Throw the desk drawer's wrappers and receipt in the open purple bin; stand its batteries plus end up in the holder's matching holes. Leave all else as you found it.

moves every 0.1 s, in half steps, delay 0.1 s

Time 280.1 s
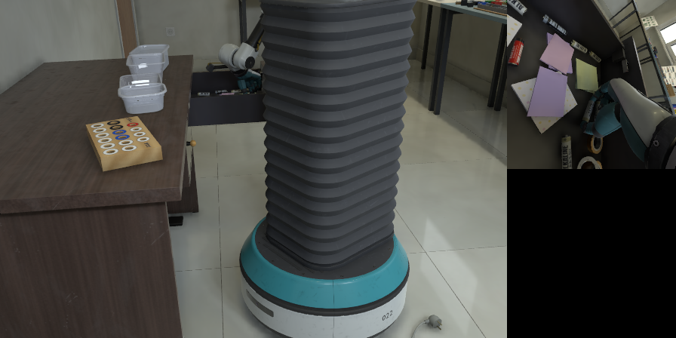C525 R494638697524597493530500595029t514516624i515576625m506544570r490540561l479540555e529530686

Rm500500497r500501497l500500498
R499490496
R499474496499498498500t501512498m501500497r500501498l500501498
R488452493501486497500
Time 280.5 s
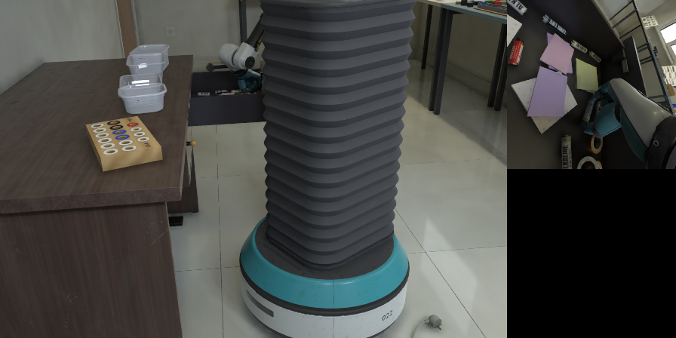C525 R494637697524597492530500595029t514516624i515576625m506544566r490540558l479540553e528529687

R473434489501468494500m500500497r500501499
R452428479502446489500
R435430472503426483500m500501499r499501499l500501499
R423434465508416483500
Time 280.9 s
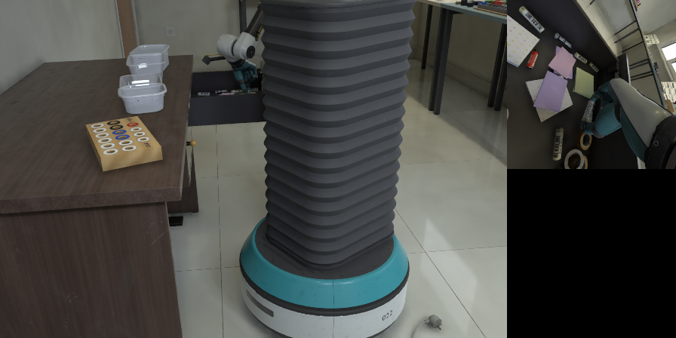C525 R488625695530595500505499600029t514516624i515576625m506544563r490541557l478541552e525522692

R419434463510412483500
R420432460515416483500r500502499
R421430459519418485500
R421430455522420485500
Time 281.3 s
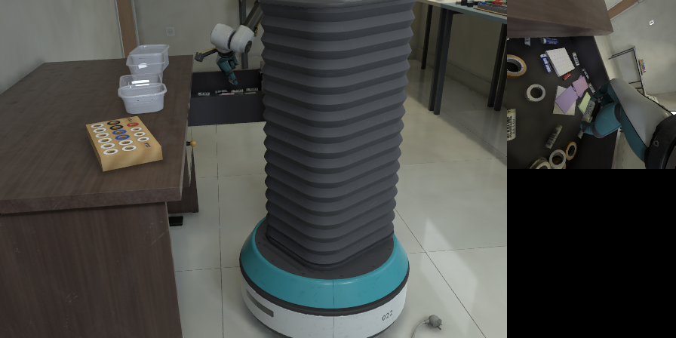C525 R473612689534590526449494586029t515516624i515576625m507545563r490543556l478542551e524523692

R423428453524422486500
R422430449529422485500
R425436450529424485500
R426450448529424483500
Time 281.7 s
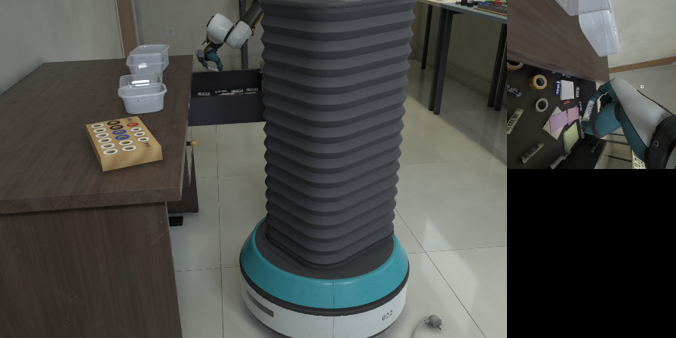C525 R455597680518579559410490541029t515516624i515576625m507545563r490543555l478542551e523526689

R428464447528426481500
R437484453525436483500
R447502461520448487500
R469520475513468491500
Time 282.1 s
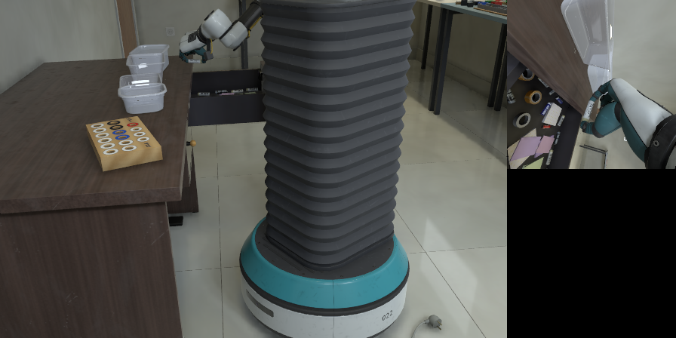C525 R443592673499567574400497502029t515516624i515576625m507545563r490543555l478542551e523530686

R488534489
R498532497
R502526499
R501516497
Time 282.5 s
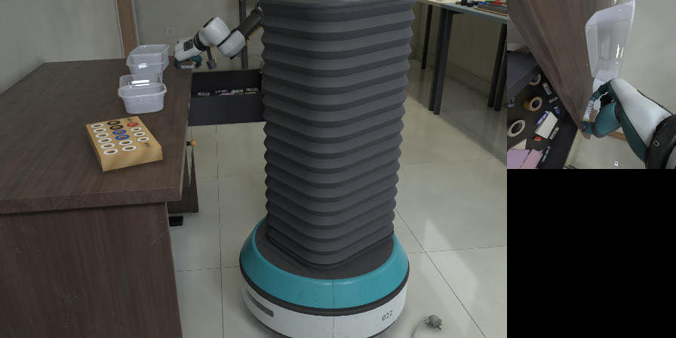C525 R440598671494564577400500492029t515516624i515576625m507545563r490543555l478542551e525536681

R501512497
R499506498t502512498
hold
hold
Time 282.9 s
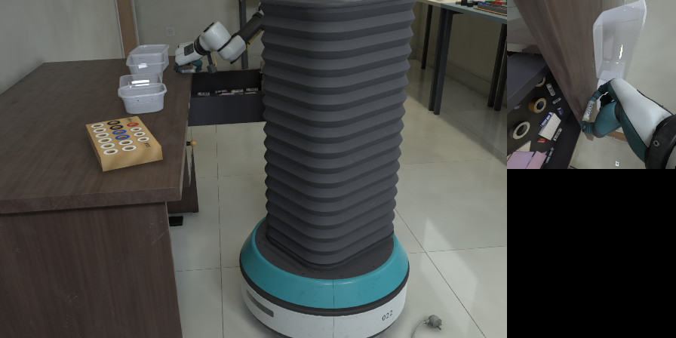C525 R440601671494564576400500492029t515516624i515576625m507545563r490543555l478542551e526537680

hold
R501496497t500507499i500493499
R501494497t500501500i500499500
Rt500498500i500502500
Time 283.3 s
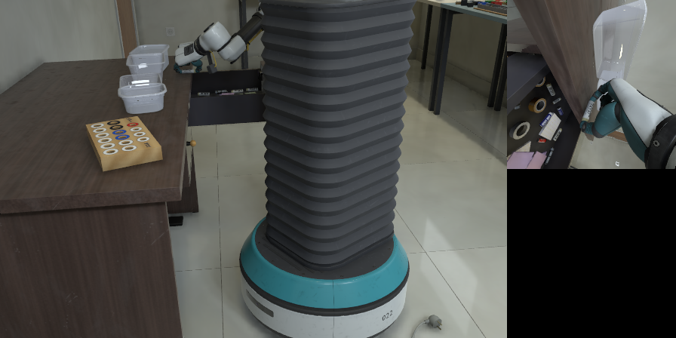C525 R440600671494564576400500492031t515515624i515577625m507545563r490543555l478542551e526537680

R499492498t500497500i500504500
R499490498t500496500i500504500
R501484497t500497500m500500501
R501478497i500502500m500499505r500499502l500500503
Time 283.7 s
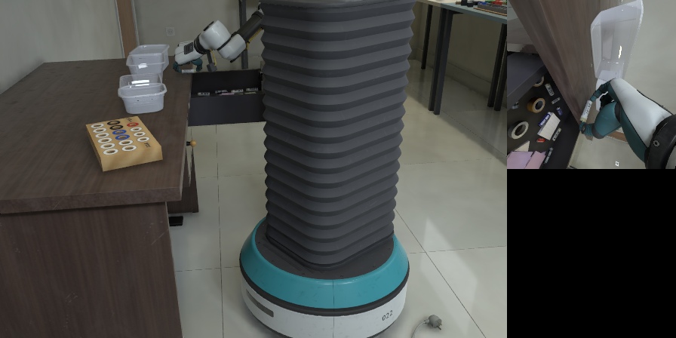C525 R440599671494564576400500492036t515512624i515581625m507545563r490543555l478542551e525536681

R501470497m500498507r500498506l500499504
R500458500m500499507r500498504l501498506
R502452499505496497500m500500506r500498506l501499503
R511456502522480483500t500501500r500499505l500500502
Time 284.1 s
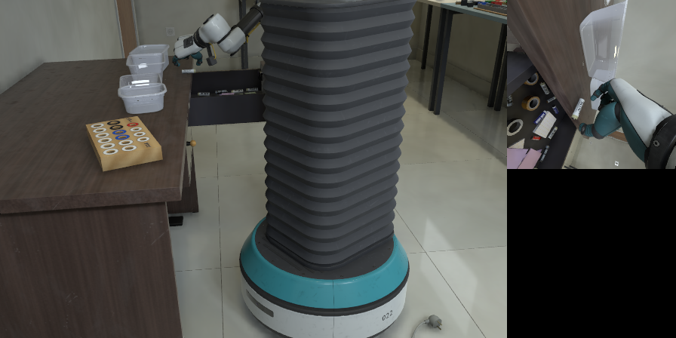C525 R440591671493563577401502490036t515511624i515581625m507543573r490540562l478540557e522530687

R521466503542464466500r500499505l500500502
R522474504557452456500r500500502
R519478506564446452500r500500501
R513482505567442452500
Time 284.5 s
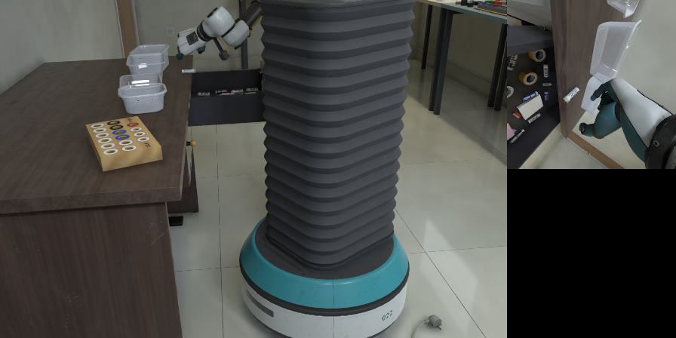C525 R444585673479534592414538466036t515512624i515581625m507543574r490540566l478540558e524527689

R512484507568444451500l501499501
R512486507571446452500
R512486507571448452500
R511488505573448451500
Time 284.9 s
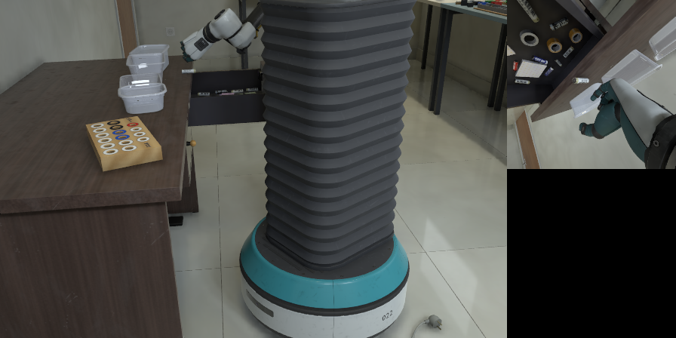C525 R445582674455506589441573466036t515512624i515581625m507543574r490540566l479539559e529527688

R509490506574450449500
R509492506576452451500
R509498506576454451500
R509504506576454448500
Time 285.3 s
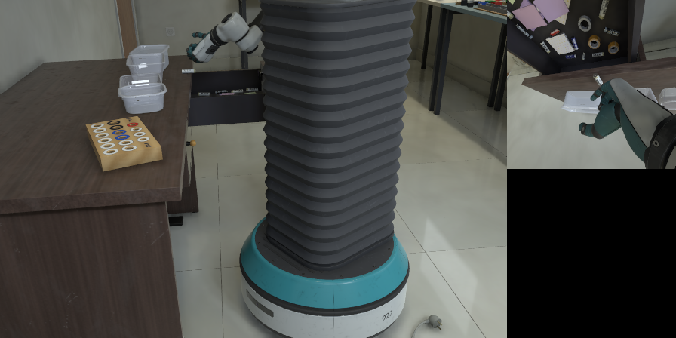C525 R446580675427485567477597497036t515512624i515581625m507543574r490540566l479539559e534527687

R506508505576456448500
R505514504575456447500
R504518502575456447500
R506520501578456447500
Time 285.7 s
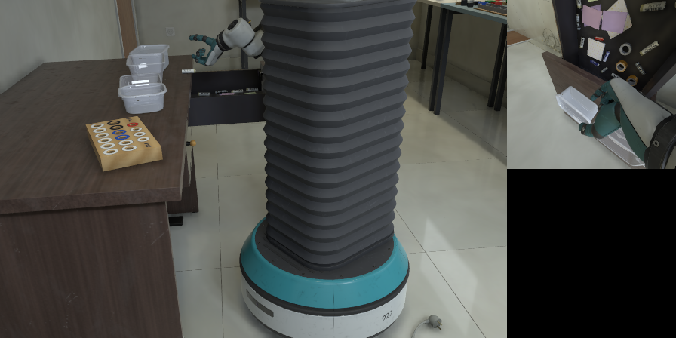C525 R446583675407489534505590543036t515512624i515581625m507543574r490540566l479539559e538526687

R506522501578456447500
R504522499578456447500
R503522498576456448500
R504524495576458451500
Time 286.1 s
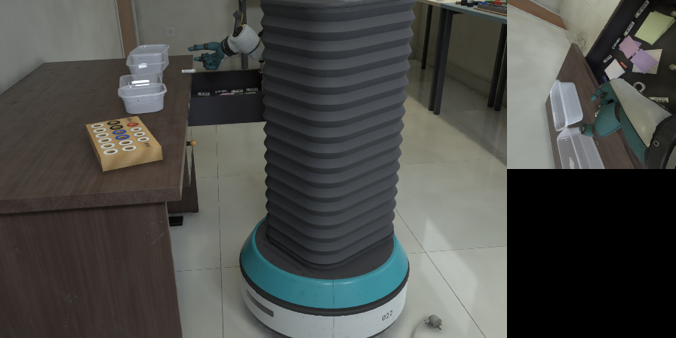C525 R447589674401514505512552585036t515512624i515581625m507543574r490540566l479539559e540526686

R503524493572460456500
R503520493562466463500
R501516494549472469500
R501510494538480477500
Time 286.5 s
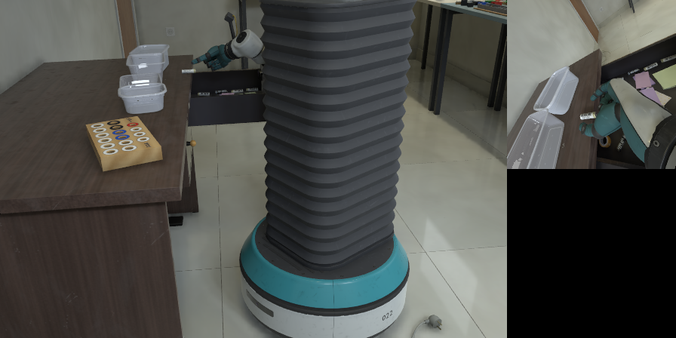C525 R448595673409542493496508600036t515512624i515581625m507543574r490540566l479539559e541527686

R501506497526486485500
R501502497514492493500
hold
hold
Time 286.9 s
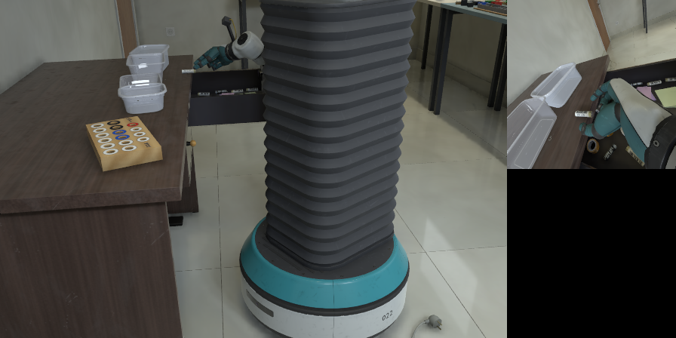C525 R448596673412547493491499600036t515512624i515581625m507543574r490540566l479539559e541527686

hold
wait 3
R490502500503494486500t500512500i500488500
R481510501505488475500
R480514499504490478500t500511500i500488500
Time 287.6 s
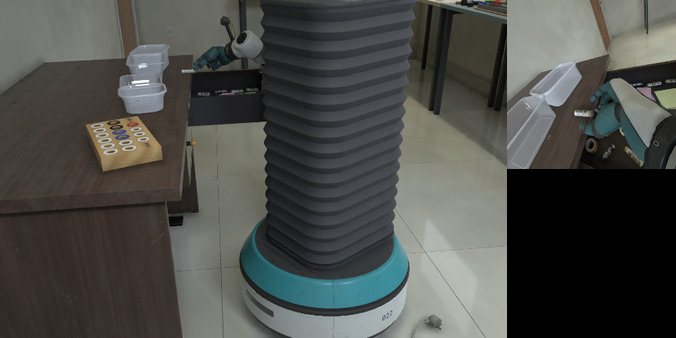C525 R446598673416553490488499599022t515520624i515572625m507543574r490540566l479539559e538525688

R486518497t500504500i500495500
R493516497501498497500t500502500i500496500
R498512497t500503500
Rt499501500i500497500
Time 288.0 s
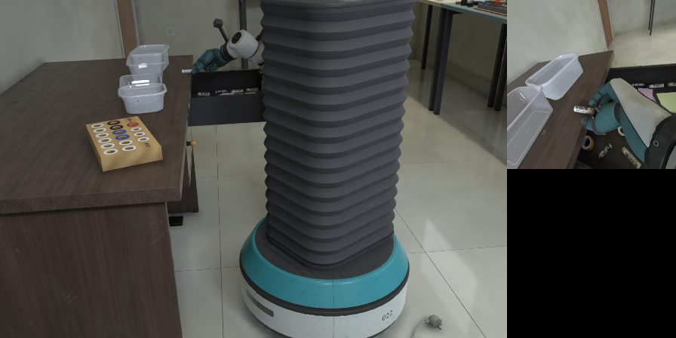C525 R445601673419557489485499599014t515526624i515566625m507543574r490540566l479539559e537526687

Rt500506499i501493499m500500499r500500498l500500499
R499498498t501510497i502489497m500500497r500500497l500500497
Rt500501500i500502500m499500501r500500501l500500501
Rr500500502
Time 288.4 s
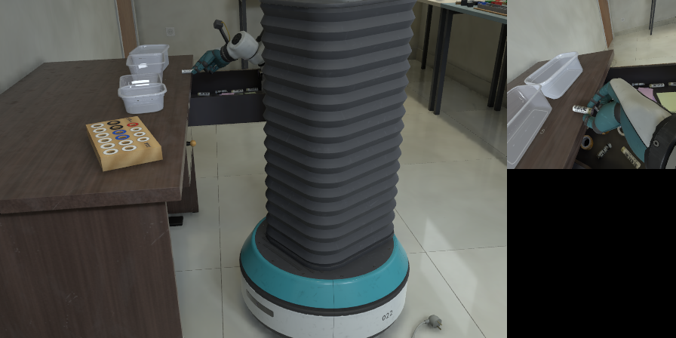C525 R445602673419557488485499599005t516532623i516560624m506543572r490540564l479539558e537526687

Rt499495502i498507502l500500502
Rt500499501i499503501
Rt500506500i500496500
Ri500494500
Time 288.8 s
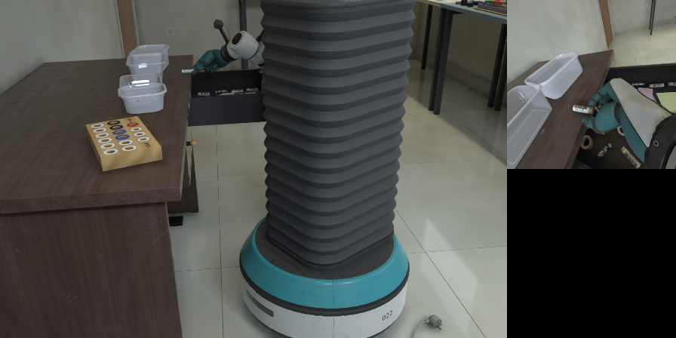C525 R445602673419557489485499599007t515531625i515563626m506543574r490540566l479539560e537526687

Rt500506500
Rt500505500i501494500
Rt500501499i500497499
Rt500505498i501493498m500500499r500500499l500500499
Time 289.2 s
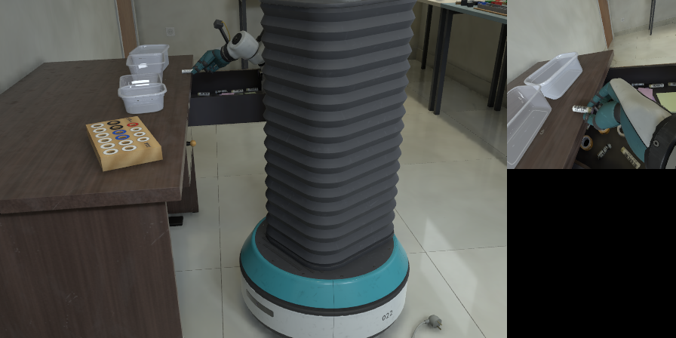C525 R445601673419557489485499599003t515533625i516559626m506543574r490540566l479539560e537526687

Rt501509496i502490496m500500497r500500497l501500497
Rt501512496i502489496
Rm500500497r500500497l501501497
Rm500500497r500500497l501500497
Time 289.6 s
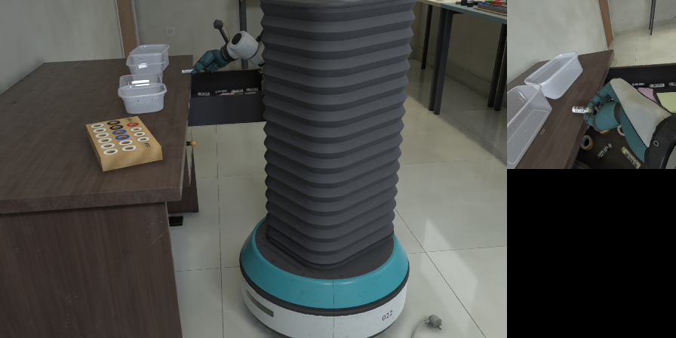C525 R445602673419557489485499599002t515534624i516558625m506544571r490540563l479539557e537526687

Rm500500497r500500497l500500498
Rm500500497r500500497l500500498
hold
R501494497t502511497m500500497r500501497l500501498
R499476498
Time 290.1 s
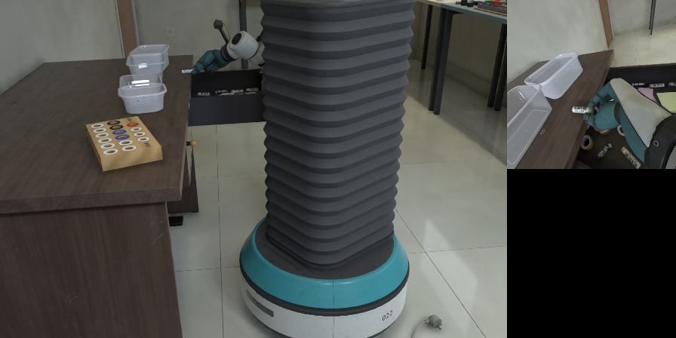C525 R445602673419557488485499599002t515534624i516558625m506544568r490540559l479540554e537526687

R498460494496506501500m500500497l500501498
R496460483474524508500m500500497r499501499
R495468467452544515500
R493476454434560521500m500501498r500501499l500501499
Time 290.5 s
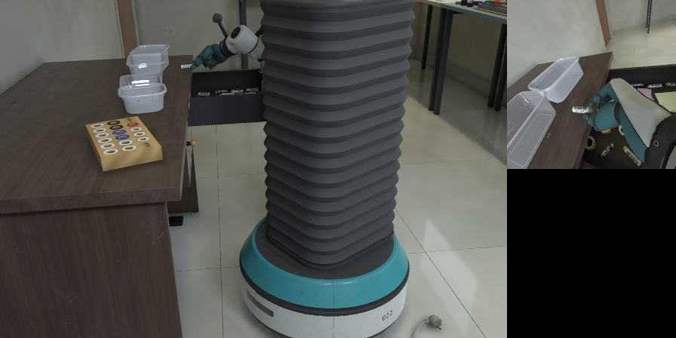C525 R444595671415552492499514599002t515534624i516558625m506544564r490541557l478541551e536525688

R492480445428568522500
R492484438427570521500
R492484431429570519500r499502499
R493482422427570518500
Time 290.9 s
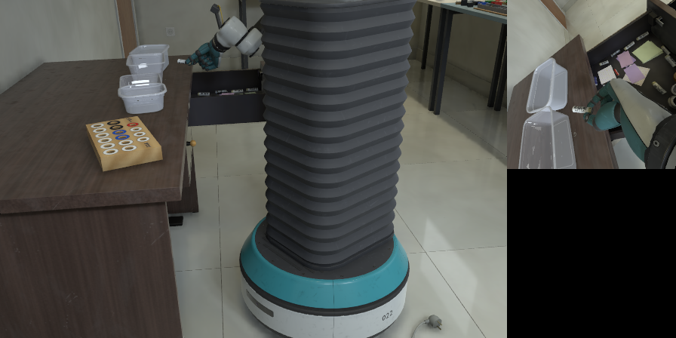C525 R443592662409540508531555578002t515534624i516558625m506545563r490542556l478542551e536536680

R493480415429572517500
R490476407431570513500
R489472399432568507500
R488468390435566503500
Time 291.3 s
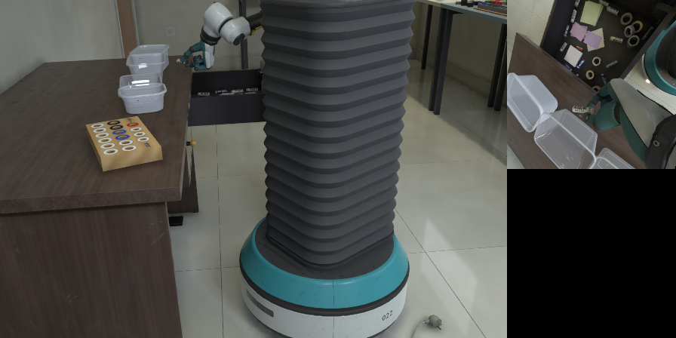C525 R441587644416542535549585516002t515534624i516558625m506545563r489543556l478542551e530548666

R486466384437562499500
R482462377441554494500
R476456372443546490500
R466456368449532489500
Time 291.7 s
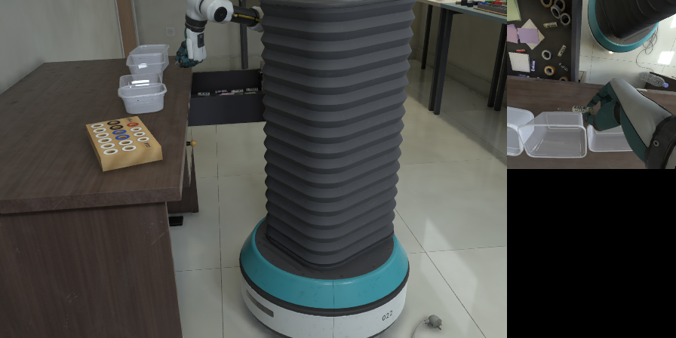C525 R439582625431558543548581467002t515534624i516558625m506545563r489543556l478542551e517557648

R457458372453520488500
R451462371458510488500
R450464372459502486500
R447468369461494485500
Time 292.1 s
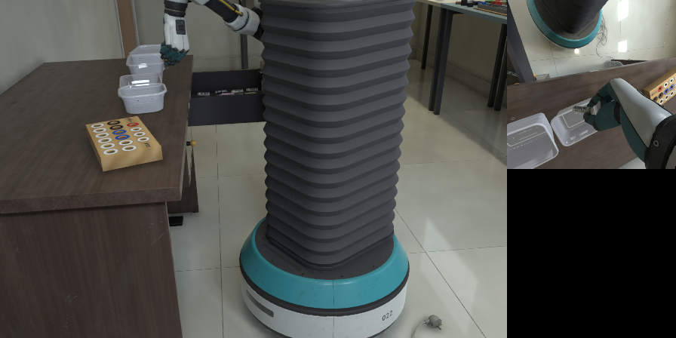C525 R431575599442575531548563439002t516534624i516558625m506545563r489543556l478542551e501559630

R448474371464490486500
R449480368464488486500
R453484367463488484500
R458488367464488486500
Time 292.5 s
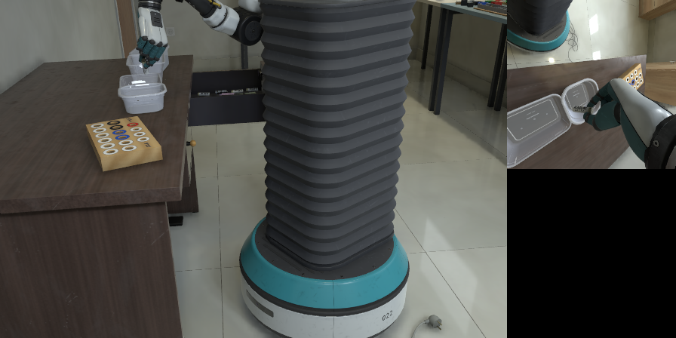C525 R421571573449585508557541429002t516534624i516558625m506545563r489543556l478542551e488555615

R461490364464490486500
R466496364464492490500
R469500362466494492500
R474504363469498497500
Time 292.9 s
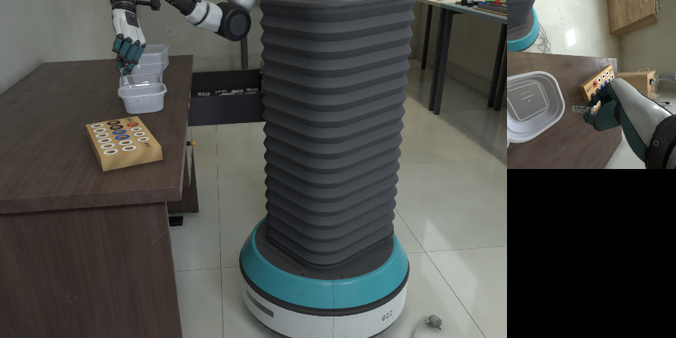C525 R414570545457589484565518426002t516534624i516558625m506545563r489543556l478542551e481549600

R477506363470500499500
R483514369472500502500
R487522388475502505500
R493536422483502507500
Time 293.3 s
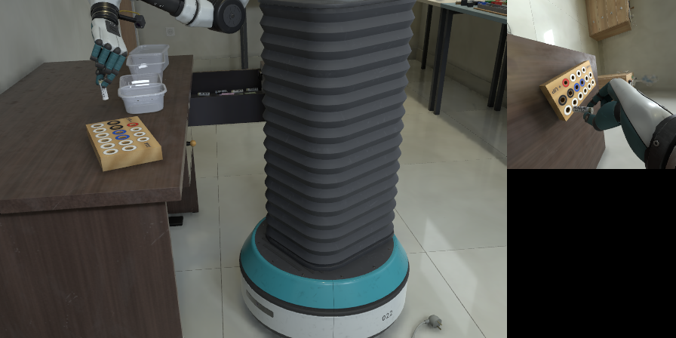C525 R409572519459585467565503424002t516534624i516558625m506545563r489543556l478542551e479542587

R497548456
R500548483
R501536497
R501520502
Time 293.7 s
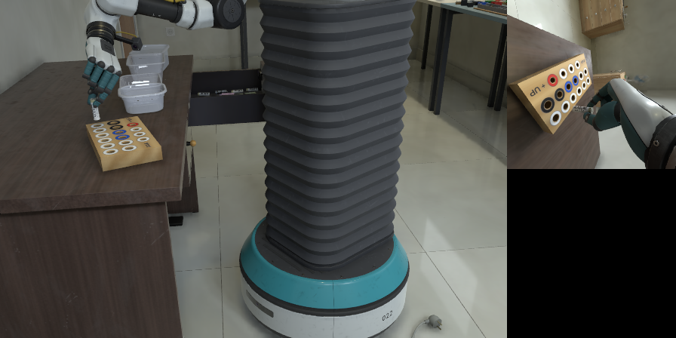C525 R408580510457582463565500424002t516534624i516558625m506545563r489543556l478542551e479540585

R501506502498500501500
R503500501
hold
hold
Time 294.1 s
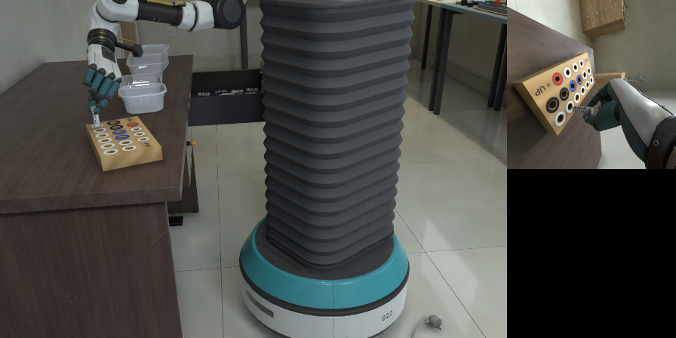C525 R408582510457582463565499424002t516534624i516558625m506545563r489543556l478542551e479541585

R503496501
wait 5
R506496501
hold
Rt502511497
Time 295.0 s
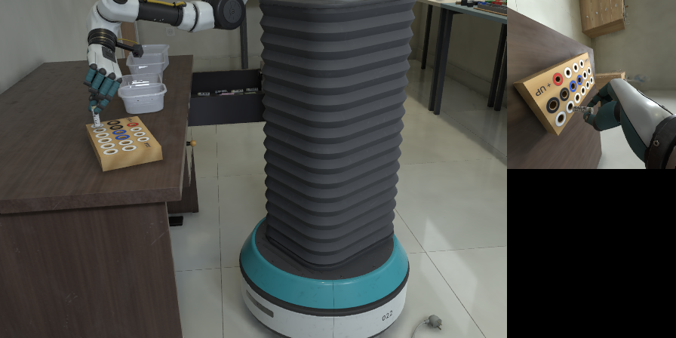C525 R408582510457582463565499424002t516534624i516558625m506545563r489543556l478542551e479541585

hold
hold
R504502499
R509508499
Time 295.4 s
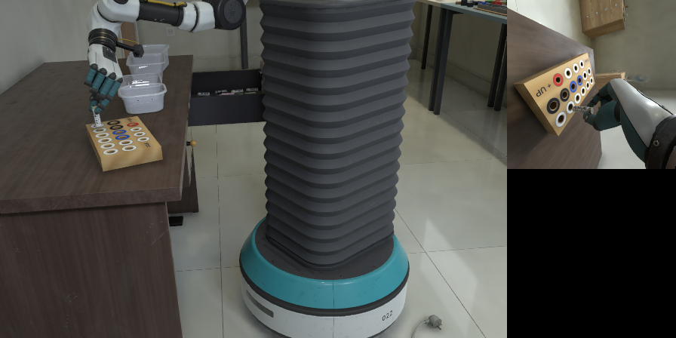C525 R409582510457582463565499424002t516534624i516558625m506545563r489543556l478542551e479541585

R509508499
R504504499
hold
hold
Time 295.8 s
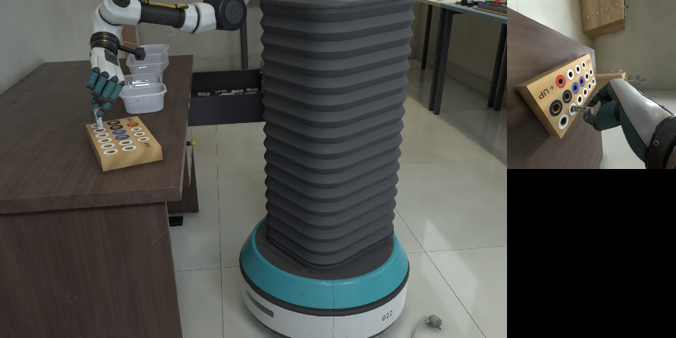C525 R409584510457582463565499424002t516534624i516558625m506545563r489543556l478542551e480542585

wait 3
R502496499
hold
R502500499
R502502499
R502506499
R502506499
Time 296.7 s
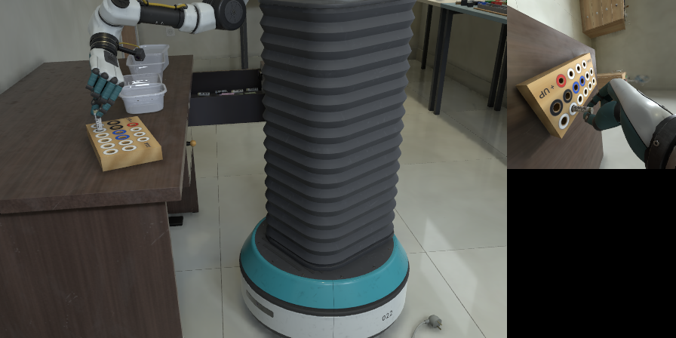C525 R409585510457582463565499424002t516534624i516558625m506545563r489543556l478542551e480541585

hold
hold
hold
R503502501
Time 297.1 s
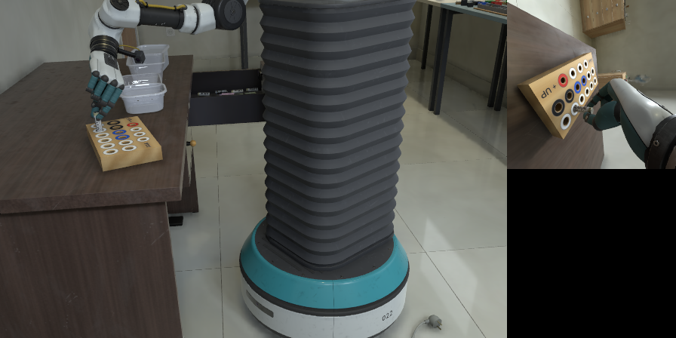C525 R409586510457582463565499424002t516534624i516558625m506545563r489543556l478542551e480541585

R503508501
R503514501
R503512501
R503508501
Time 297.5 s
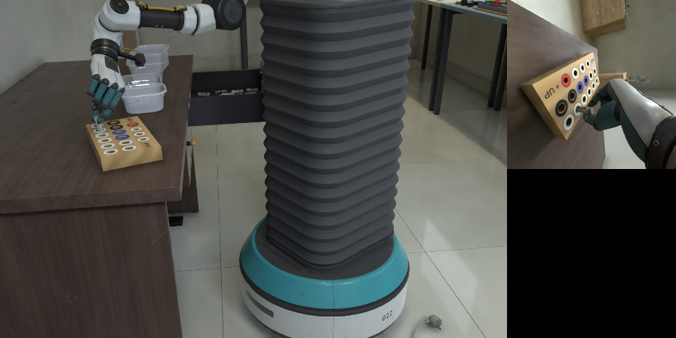C525 R409589510457582463565499424002t516534624i516558625m506545563r489543556l478542551e479541585

R503504501
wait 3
Rt501506498i501495498
R503494501t500499500i500499500
R503490501t500498500i500502500
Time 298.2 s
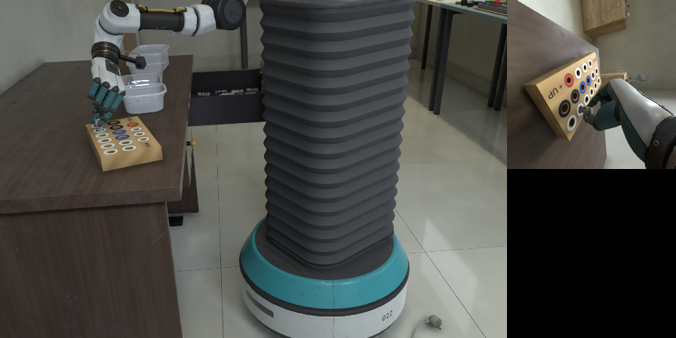C525 R409589510457582463565499424003t516534624i516559625m506545563r489543556l478542551e479541585

R503486501t500496500i499503500
R502476499
R503468501t500499500i500502500m500500501r500499501l500500501
R502464499i500502500m500499505r500498504l500498504
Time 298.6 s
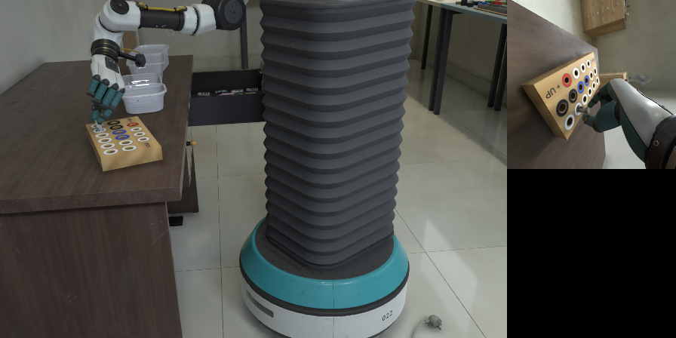C525 R409587510457582463565499424008t516530624i515562625m506545563r489543556l478542551e480541585

R504466499t499500500m500499504r500499503l500499503
R503476498m500499507r500499506l501498505
Rl501500503
Rt500499500m500501504r500500504l500500503
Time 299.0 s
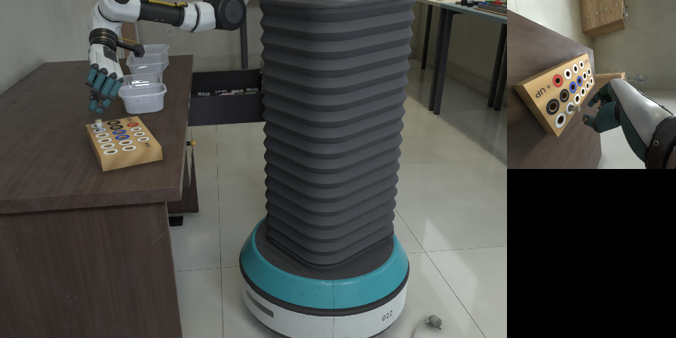C525 R409582510457582463565499424008t515530624i516564625m506543569r490541562l478540556e480541585

R503496501m500500502r500500502l500500502
Rm500500502r500500502
Rm500500502l501500501
R508496512501502494500t500488500i499512500m500500502l501500501
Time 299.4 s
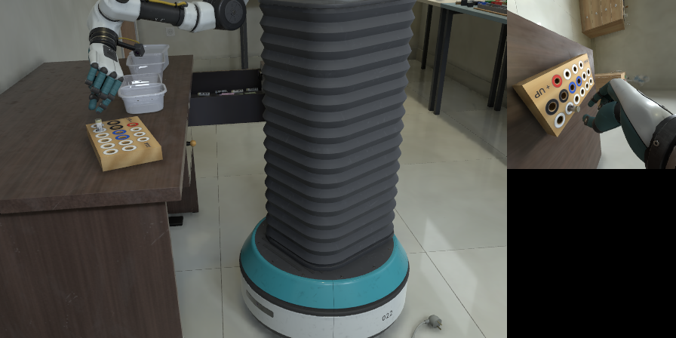C525 R409582510457582463565499424009t515530624i516564625m506543573r490541565l478540558e480541585

R516492530504506485500t500481500i499519500r500499501
R529490560508510473500t500483500
R541484586510514462500
R555484605516518455500i500503500
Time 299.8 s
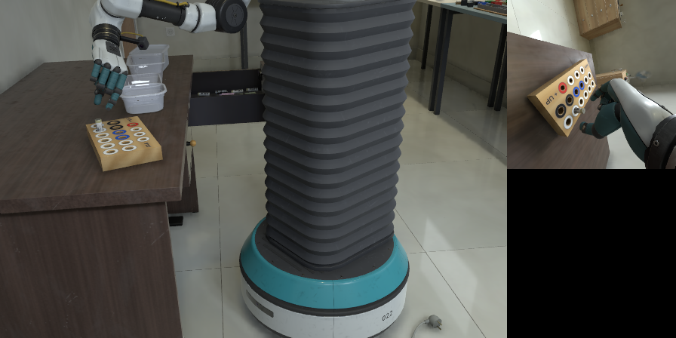C525 R414581521468590469559493420037t515511624i515582625m506543574r490540566l479540559e481545592

R561482615521520457500
R565486618528522459500
R568490618531524464500
R571496619536528468500
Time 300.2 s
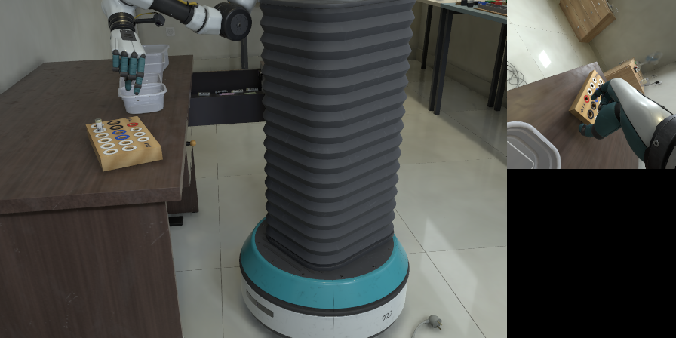C525 R429578547493599490542494410039t515510624i515583626m506543574r490540566l479540559e484552607

R572504620540532470500
R570512617542536474500
R569520615546542479500
R567528616548548482500
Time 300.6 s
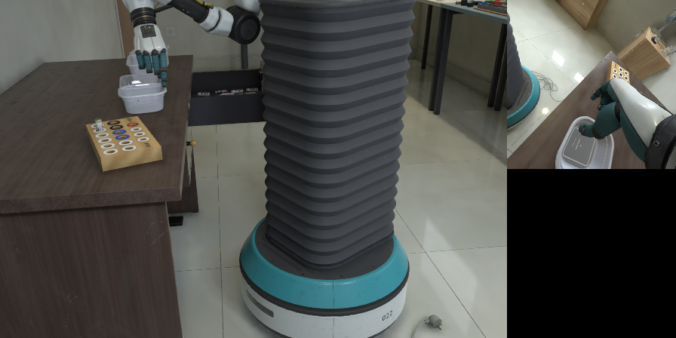C525 R443582571510598518518516403039t515510624i515583626m506543574r490540566l479540559e492557623

R561532615549552486500
R556536614548556492500
R553538614550560495500
R550536613549562498500
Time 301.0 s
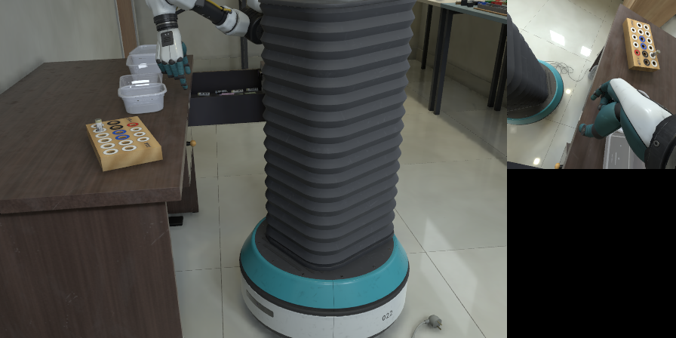C525 R453588591525589538488542410039t515510624i515583626m506543574r490540566l479540559e503558637

R549534614550564502500
R544534615549564508500
R541534614549566512500
R537534615548568518500
